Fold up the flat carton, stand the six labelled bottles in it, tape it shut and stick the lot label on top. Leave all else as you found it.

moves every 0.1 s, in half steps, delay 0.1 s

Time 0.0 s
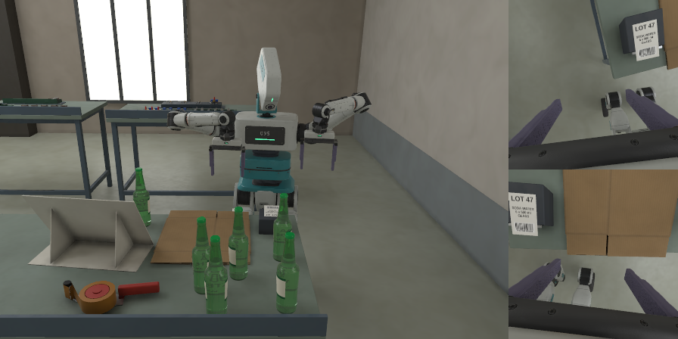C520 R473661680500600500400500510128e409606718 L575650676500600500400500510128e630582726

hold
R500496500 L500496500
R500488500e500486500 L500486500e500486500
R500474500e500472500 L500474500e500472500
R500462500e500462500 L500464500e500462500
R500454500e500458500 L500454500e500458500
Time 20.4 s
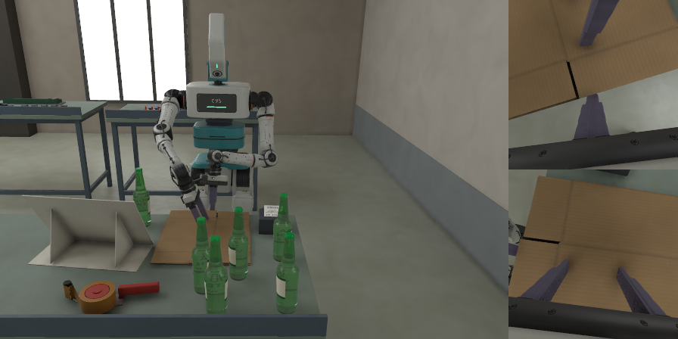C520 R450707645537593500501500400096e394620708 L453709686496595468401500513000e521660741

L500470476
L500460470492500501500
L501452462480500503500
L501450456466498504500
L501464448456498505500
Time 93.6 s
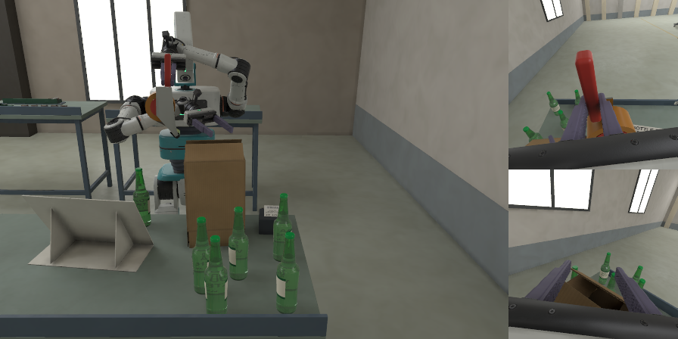C520 R471595624565524428425500434088e360602649 L423547615512543411401494484022e486542681

R489534502
R493546513 L500500502
R496548520 L500514502
R497546524e501524506 L496532499
R496548520500502502500 L493560496
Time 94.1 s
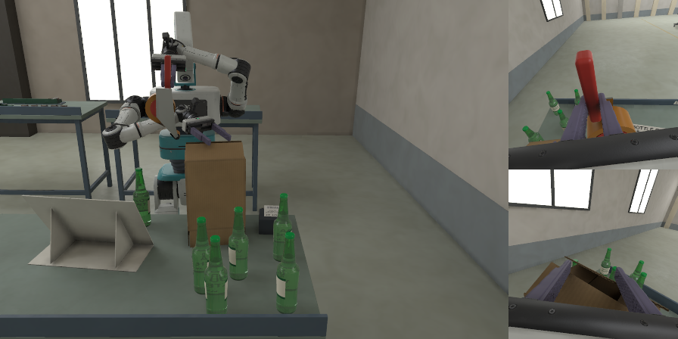C520 R469605626565523427425501434088e358609650 L423550616512543411401494484022e486543681

R497544514 L491582494
R498542510 L489592495503500497500
R498542508 L490588498504500493500e494526482
R497534505 L492566500502500492500
R499532506 L498546500
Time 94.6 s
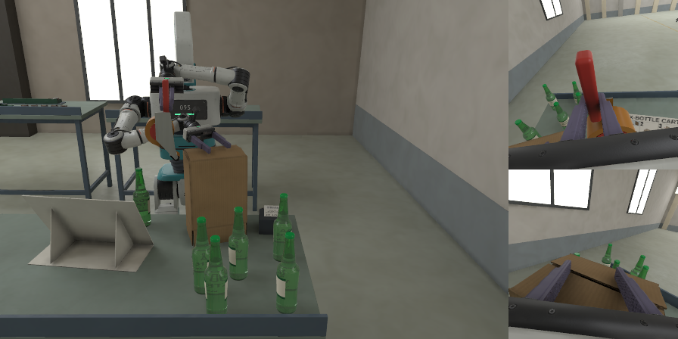C520 R469614629564522426425500434088e357615652 L421572614514543411401498484022e486551675

L510536502503500497500e508500500
R500518500 L522532503503500497500e518488510
L528518504500500498500e525490510
L528502504e527496508
L524478503499500504500e525494510
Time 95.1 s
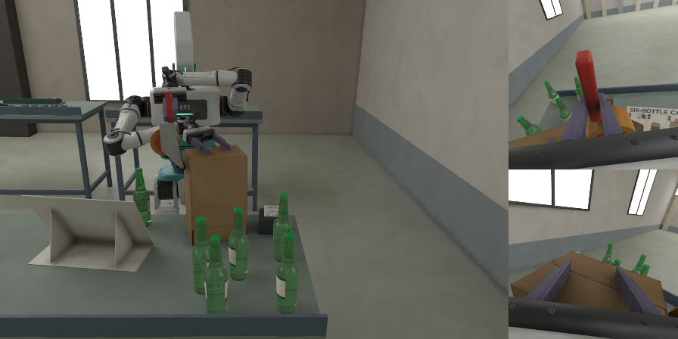C520 R469615630564521427425500434088e357616653 L424580615515543411401501484022e489551675

L522462503499500504500e522488513
L524452503501500506500
L528450504500498508500
L526456504499498506500
L522464503499500504500
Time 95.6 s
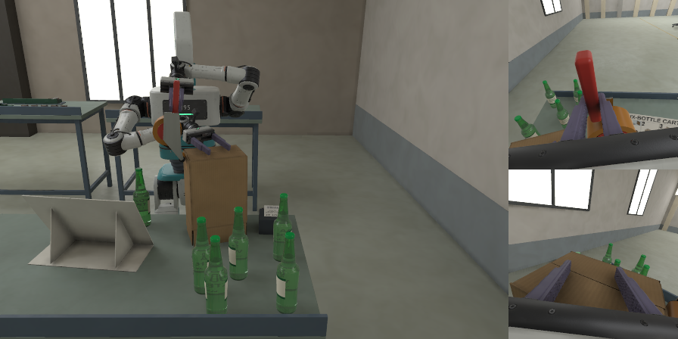C520 R469615630565521427425500434088e357616653 L430570616510544411402490484022e497550678

L528476504499500504500
R500518498 L534484505496500507500
L536500504498500510500
R500516498 L534512503498498510500
R500500498 L526512504498498508500
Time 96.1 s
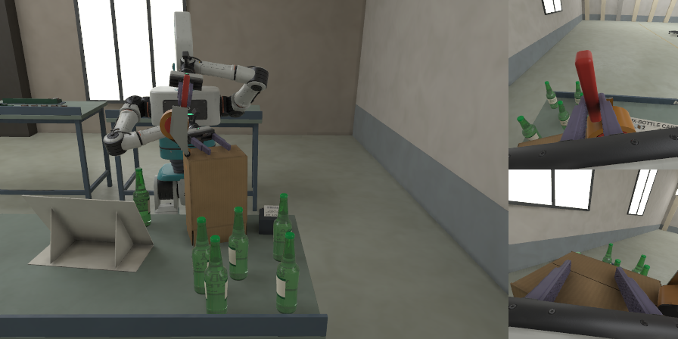C520 R469615630565521427425500434088e357616653 L438566617507543410403484484022e506550680

R500484500e506476493 L520514502501500504500e523506509
R500474516503494503500 L516514500503500503500
R501478541502488500500 L513514499502500500500
R498490563500482500500 L508514500502500500500
R496500575500480500500e487502501 L508514500502500500500
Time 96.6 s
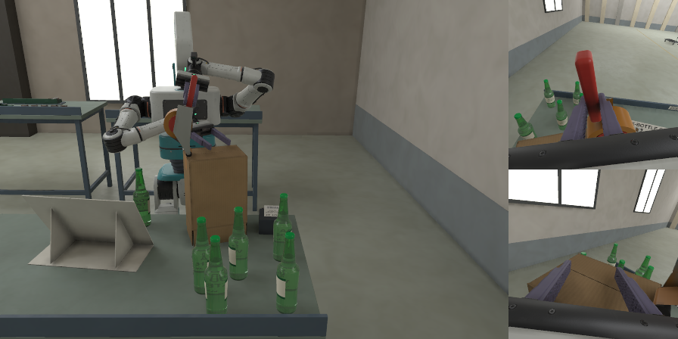C520 R468611639570524433431500428088e356613652 L443566618505541409404477485022e513553683

R497510561500482500500 L510514500502500502500
R500520535500486500500 L515514499502500502500
R501530515500492500500 L524514501503500503500
R501530504 L538514504503498505500
R502520500 L554514508501500506500
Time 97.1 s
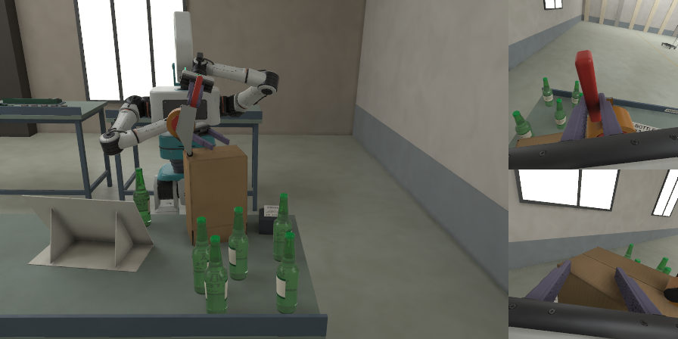C520 R468615648577523440439500421088e353616653 L447566619502541409405472485022e518555684

R500518498503500503500 L570516509500500510500
L588518511499500514500
L599520514499500516500
L609522516500498518500
L615526515500498520500
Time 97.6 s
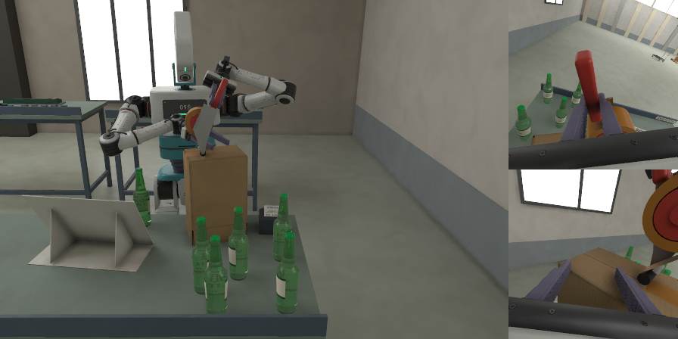C520 R468615649577522440439498421088e352617653 L468568623495538408411456487022e538567697

L617528516499500522500
L619530518497498522500
L617530518498498520500
L613532517500500520500
L603530515500500516500
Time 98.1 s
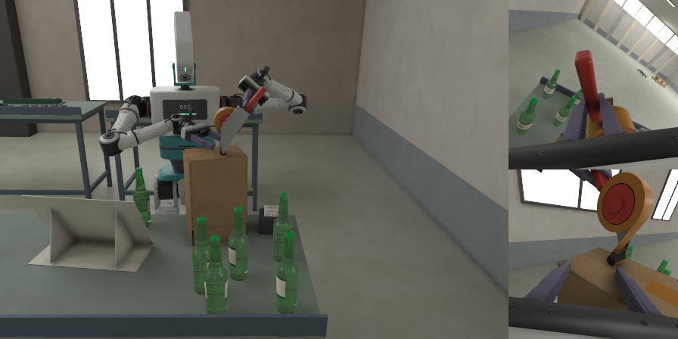C520 R468615649577522440439498421088e352617653 L500573628486532406425434489022e556586733

L590526512499498512500
L572524508500498510500
R501514496 L558522507500498508500e492510543
R501498496 L536518504501498504500
R501482496e506474491 L516514500502500500500
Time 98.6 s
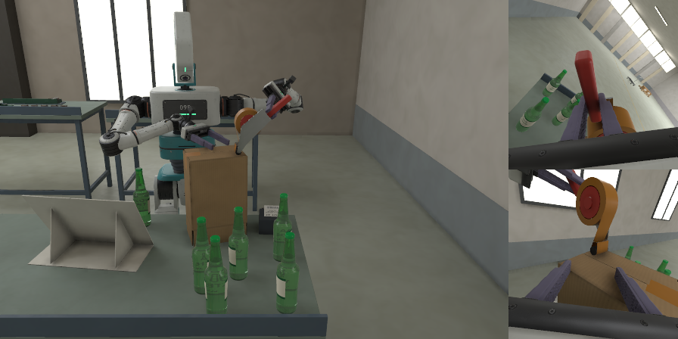C520 R468615649577522440439498421088e352617653 L520578631481527406437423491022e554590759

R501474486504506501500e514476493
R502480472502512500500e521490497 L502508498
R504490446500518500500e519492496 L504510499503498497500
R502498425500522500500e513494497 L506510499502500498500
R498508428500518498500e502500500 L506510499
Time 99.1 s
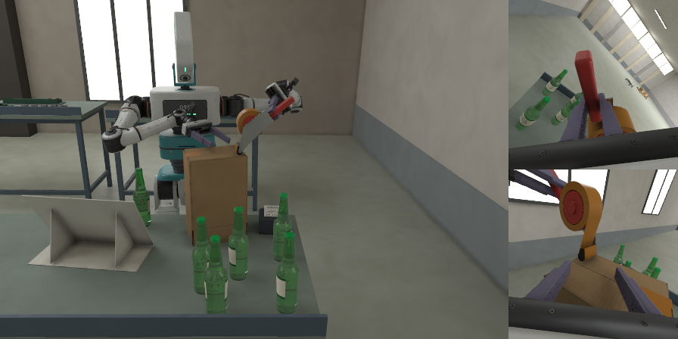C520 R469611637569524432429499429088e357612651 L521579631480526406440421491022e554591761

R491520447500514498500 L506508499
R492530470500508500500 L510506500
R498532491 L516506501
R500520500 L524504503
L530506505
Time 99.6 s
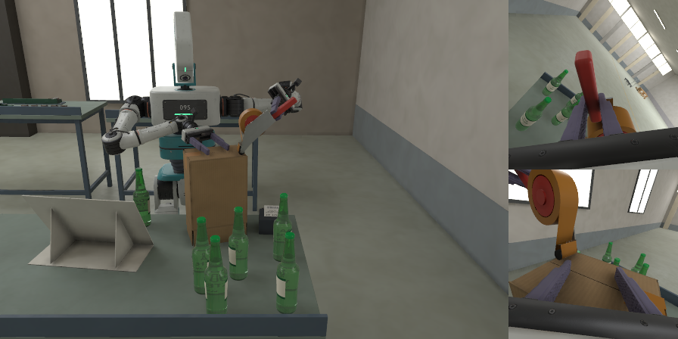C520 R467615630565522427425500434088e355616652 L524579632480526406440421491022e553591763

R500518498 L536518504502498500500
L540532503501498506500
L530544503500500508500
Re500500500 L511544498498500510500e494512517
L491530494497500514500
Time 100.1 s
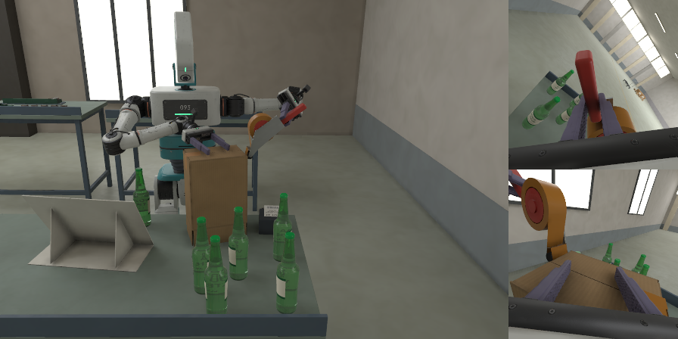C520 R468615630565522427425500434088e355616652 L533588633479525405444418491022e551592768

L482522496496500520500
L490532498497500524500
L502546498497502524500
L512552501495502523500
L513546499495500523500
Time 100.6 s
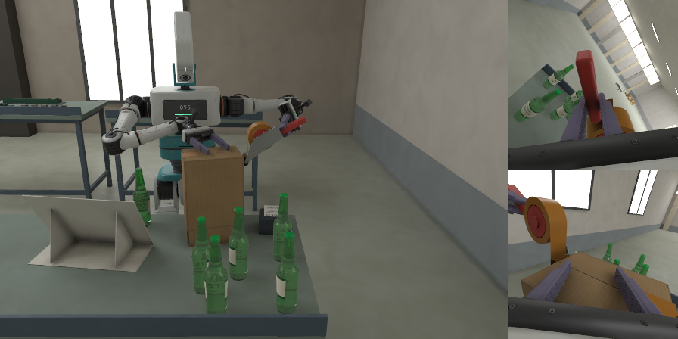C520 R468615630565522427425500434088e355616652 L533598633476520405455411493022e550594771

L507526497
L498508498
hold
hold
L520492502
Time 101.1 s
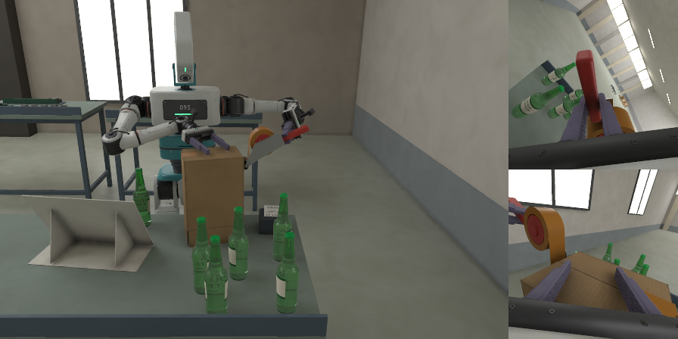C520 R468615630565522427425500434088e355616652 L534603633475517405461408493022e549597772

R498516500 L544482506
R500508500 L568446509498500500500
R500496502 L571412512500498492500
R494474507503496503500 L559402509502498490500
R489452514502488500500 L541414507500500490500
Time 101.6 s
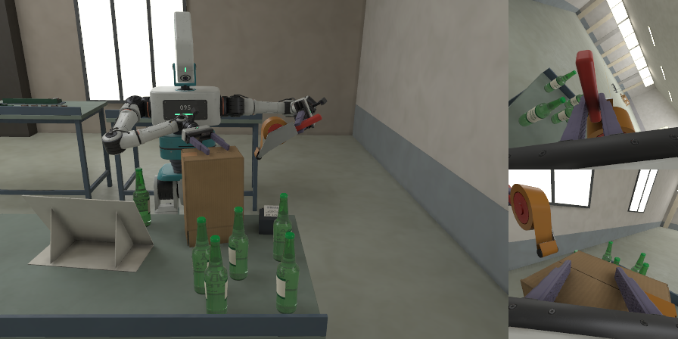C520 R467613630565524428426500433088e355614652 L550588636475520405456411492022e551598769

R475458529500472500500e429466499 L518430502491508484500
R463470545500458502500 L497444497485518476500
R455478554500452500500 L477450491477530466500
R457478554500454500500 L466454488471540457500
R468482542500464500500 L458468487470544452500
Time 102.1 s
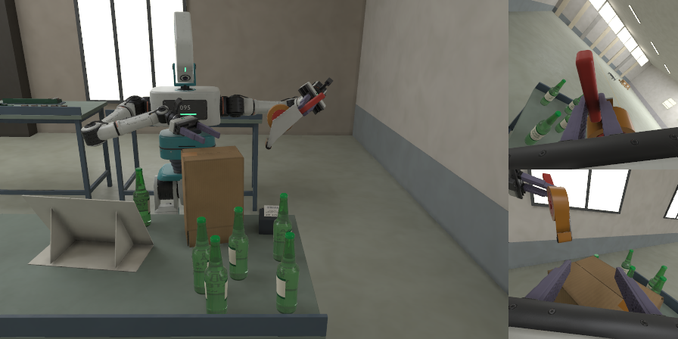C520 R459605640584524452450500413088e334607654 L549573635462516409436424514022e553596762

R479484528500476500500 L454482484470544450500
R488472516500486500500 L451494481468544450500
R495454505 L449500482468546450500
R500444500e499450496 L449508482468546450500
R502448500 L447514480470544450500
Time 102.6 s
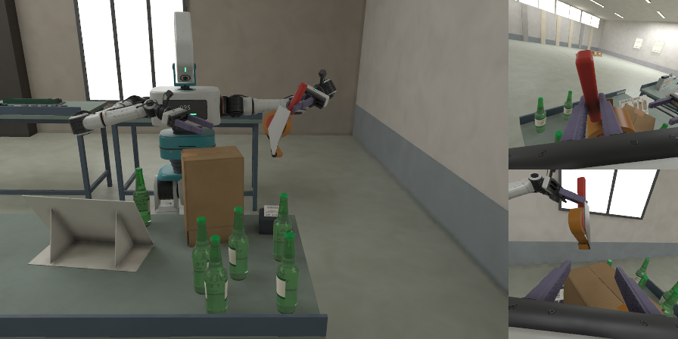C520 R455596646591524466465500406088e321597659 L536571631433518428427471562022e556589745

R500468500 L445520480470544450500
L447524480470546448500
L447526480468546448500e485464427
R500500500 L447528480468546450500
L449530481470546450500
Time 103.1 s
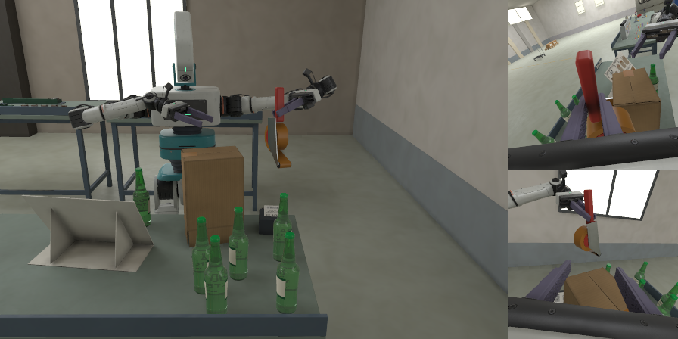C520 R455590646591524466465500406088e321591658 L520578625420541456466529589022e553578721

L451532479470544448500
L452532477470544448500
L452534475470546450500
L452534475470546450500e468468450
L455534474468546448500
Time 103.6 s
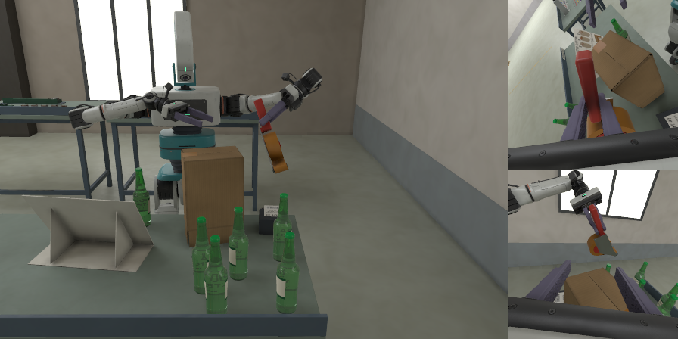C520 R455590646591524466465500406088e321591658 L506588618431568474526556579022e545571705

L455532474468546448500
L455532472468546448500
L457530470468546448500
L457528470468546448500
L456528468468546448500e472476477
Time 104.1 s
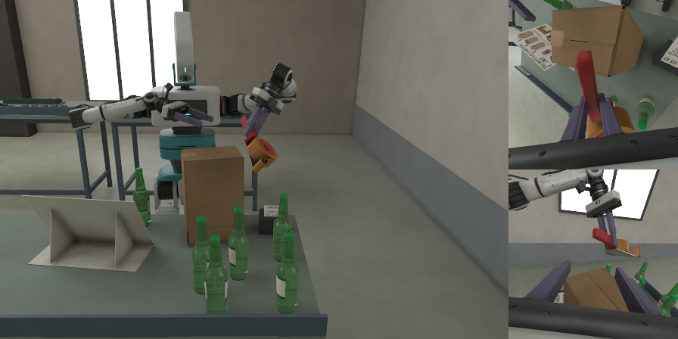C520 R455590646591524466465500406088e321591658 L494598610461588475580546538022e536565695

L456526466468544448500
L456524466468544448500
L458520466470544450500
L465512472476536460500
L474506480482526471500
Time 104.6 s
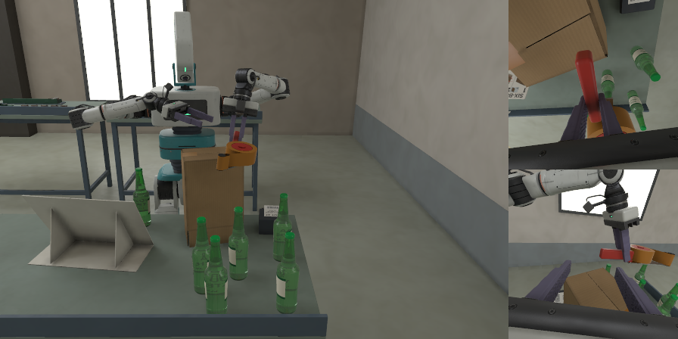C520 R455590646591524466465500406088e321591658 L483605601490591461599507493022e529561689

L486502491489514485500
hold
hold
hold
L500496500
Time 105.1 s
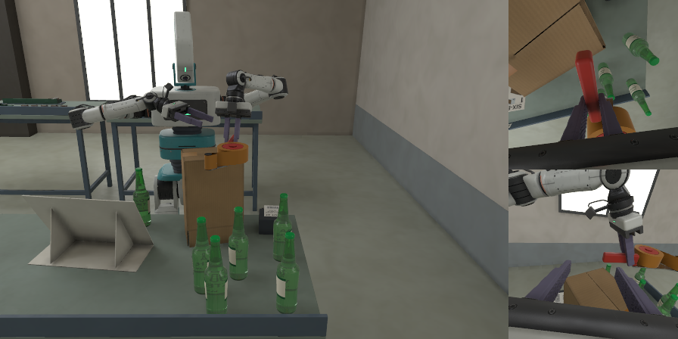C520 R455590646591524466465500406088e321591658 L481605600494590458599501486022e527561688

R498500500 L500494500496500499500
hold
hold
R500500500
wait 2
B496500501
L500496500496500499500 B487500504
